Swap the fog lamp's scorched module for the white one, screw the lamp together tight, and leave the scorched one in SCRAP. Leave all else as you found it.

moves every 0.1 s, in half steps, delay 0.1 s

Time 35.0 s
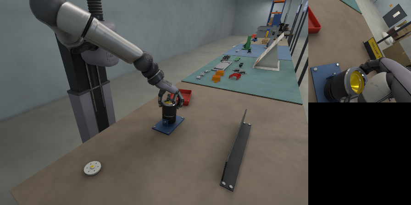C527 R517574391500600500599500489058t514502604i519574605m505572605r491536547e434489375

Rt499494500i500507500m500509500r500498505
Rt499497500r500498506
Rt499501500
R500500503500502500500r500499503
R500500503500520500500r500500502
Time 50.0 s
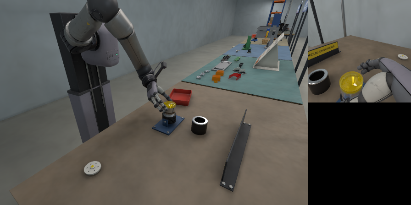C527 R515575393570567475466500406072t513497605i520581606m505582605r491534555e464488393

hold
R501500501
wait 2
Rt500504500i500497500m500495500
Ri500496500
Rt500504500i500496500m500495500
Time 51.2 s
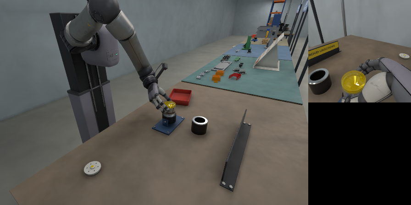C527 R515575393570567475466500406053t513506605i520573606m505571605r491534555e464489393

Rt500504500i500496500m500495500
Rt500504500i500496500m500495500
Rt500504500i500495500m500495500
Rt500499500i500495500m500501500
Ri500495500m500501500
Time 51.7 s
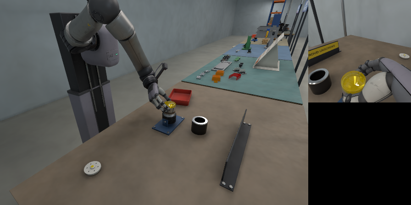C527 R515575393570567475466500406045t513509605i520567606m505567605r491534555e464489393

R500500503t500503500i500499500m500498500
Rt500510499i499496499m500494499r500500498
Rt501515498i499494499m500492498
R500496503i499492499r500500497
R500484503t500515498i499491499m500491498
R496468510r500500498
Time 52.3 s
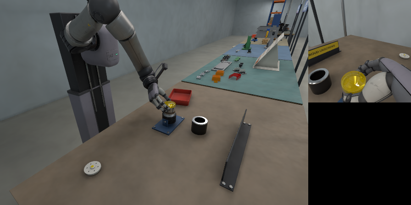C527 R515575393570567475466500406042t513511604i520565605m505566605r491534553e464488393

R476462538501502501500r500500498
R454466570501506504500t501515498r500500498
R437482601501508504500
R428506615501510504500r500501498
R437548601501510504500
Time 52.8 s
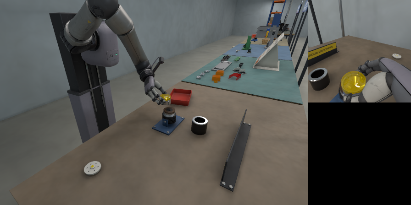C527 R510570401569568474464500407042t513510604i520565605m505565605r491534550e464485396

R453584574501510504500
R473604544501508504500r500501498
R487604521501508504500
R494584508
R497560506
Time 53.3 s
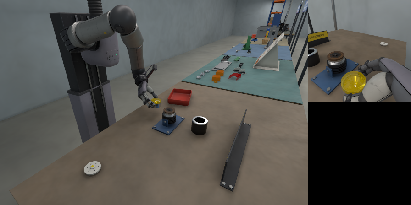C527 R501586415564570470458500409042t513510604i520565605m505565605r491536547e478502406

hold
R499514501
hold
hold
hold
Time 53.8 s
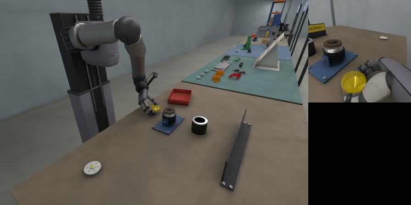C527 R501592415564571470457500410042t513510604i520565605m505565605r491536547e479506407

Rt501511499i500495499m500494499
Rt500504500i500498500m500498500
Rt500499500i500501500m500501500
Rt500498500i500502500m500502500
Rt500497500i500503500m500503500
Rt500496500i500504500m500504500
Rt500490500i500512500m500512500r500499504
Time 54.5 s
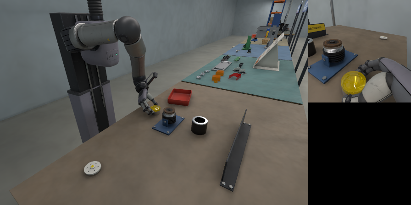C527 R501592415564571470457500410050t513506605i520568605m505569605r491536547e479505406

Rt500492500i500511500
Rr500499505
Rt500499500r500499504
R499498501r500499504
R496486504
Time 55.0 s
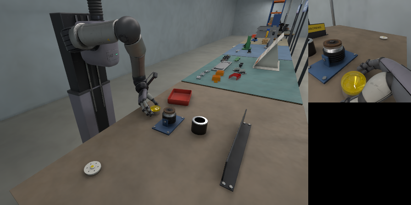C527 R501592415564571470457500410068t513499605i520579605m505579605r491534554e479505406

R491472506
R486450506500498500500
R484434498499496499500
R495422474499492496500
R508420448499490496500
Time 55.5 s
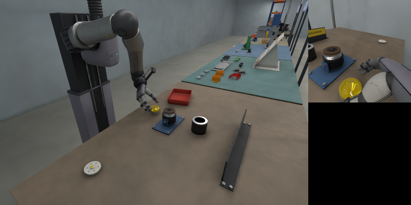C527 R499583415565570471459500409068t513499605i520579605m505579605r491534555e476498404

R522426422497490494500
R531436411497490494500
R531448417497490494500
R526460432499492496500e441460460
R517474458
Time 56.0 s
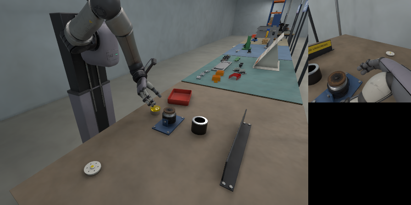C527 R504571399569567475465500406068t513499605i520579605m505579605r491534555e463484395

hold
R504494493499498499500
hold
hold
R499498501
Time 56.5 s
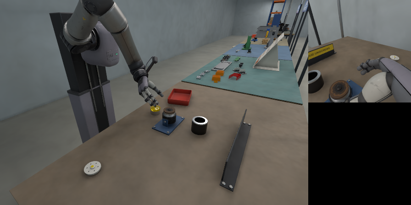C527 R505569396570567475467500406068t513499605i520579605m505579605r491534555e460482393

hold
Ri499501500
Rt500498500i498503500m499489498
Rt500494500i496506500m499469486
Rt500492499i494508499m500461467
Rt500493498m501472462
Rt500496499
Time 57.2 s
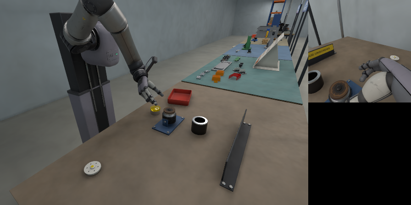C527 R505569396570567475467500406060t512492604i515587605m504542582r491534555e460482393

Ri499502499
Rm500499496
hold
hold
R518516496t500508502i499495501
R535534490t500512502
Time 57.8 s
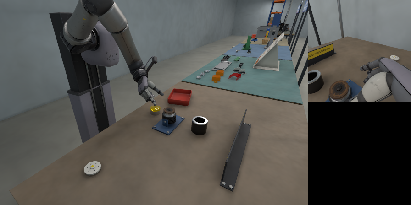C527 R505569396570567475467500406059t512489603i513586605m505536563r491534555e460483393

R550548485t500508501i500496500
R550550485t500504500i500500499
R541542488t500502500i500502499
R531532492i500503498
R520518495i500504498
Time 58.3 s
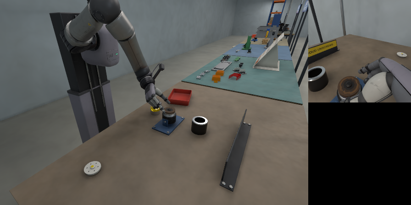C527 R514578394570567475467500406044t513500605i513577607m505536563r491534555e466490394

Ri500504498
Rt500502500
Rt500500499i500505498
Ri500503498
Ri500503499
Ri500503498
Rt500503500i500503498
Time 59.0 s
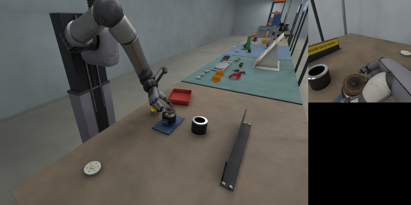C527 R516580393570567475467500406043t513501604i513577607m505536563r491534555e467491394

Rt500507500i500504498
Ri500508498
Rt500506500
Rt500504500
Rt500504500
Rt500504500
Rt500504500
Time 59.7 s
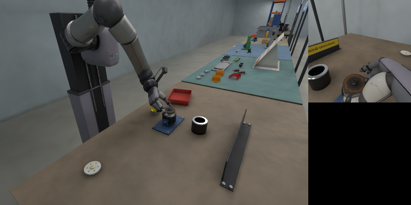C527 R516579393570567475467500406036t513511604i513583606m505536563r491534555e467491394

hold
Rt500499500i500501500
Rt500504500i500496501m500500499r500500499
Rt500509499i500490502m500500497r500500498
Rt501513498i500487502r500500497
Ri500490501m500500497
Rt501511498i501493500m500500497r500500498
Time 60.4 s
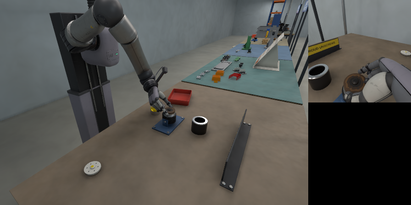C527 R516579393570567476467500406026t513515604i513572608m505536560r491534553e467491395

Rt501511499r500500498
Rt500512498i500494499m500500497r500500498
R496488499r500500498
R499474501t501513498m500500497r500501498
R508464526500496503500r500501498
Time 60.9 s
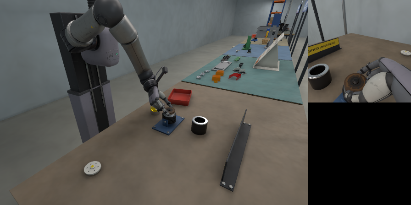C527 R516579393570567476467500406026t513516604i513571607m505537556r491534550e466490394

R521462558500488506500t501514497i501491499m500501498r500501498
R537474595501482510500t500512498i501488500
R547490619501478510500i501487500m500501499r500501499
R551502632501478510500i501486500
R552510636503476511500
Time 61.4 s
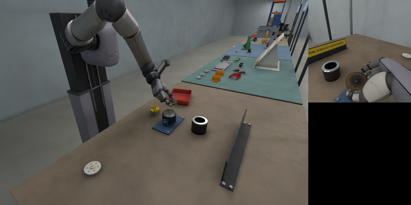C527 R521574407569570482476499403024t512519604i513573606m505538553r491535547e471488403

R552512639503476511500
R552512639503476511500t502513497
R552512639503476511500
R552512636503476511500
R545518618501478510500
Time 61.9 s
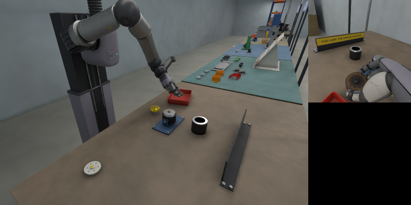C527 R532577435565576494491499400024t513519604i513573606m505538553r491536547e481493418

R536524597500480508500
R522522562500486506500
hold
hold
R500500503
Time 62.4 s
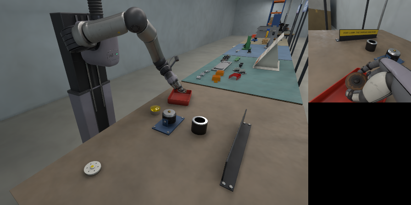C527 R538581450562579501502499400024t513519604i513573606m505538553r491536547e484498426

hold
hold
R500520500e504528490
R499542499e507552485
R499556499
R499556499
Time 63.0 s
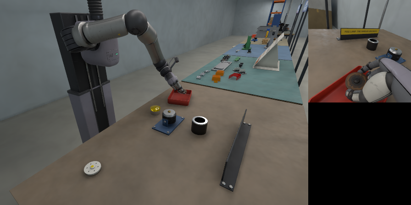C527 R538585450561579501502500400024t513519604i513573606m505538553r491536547e485504425

R500544500e506544500
R499532501e503534497
R497520500e501524496
hold
R500502500
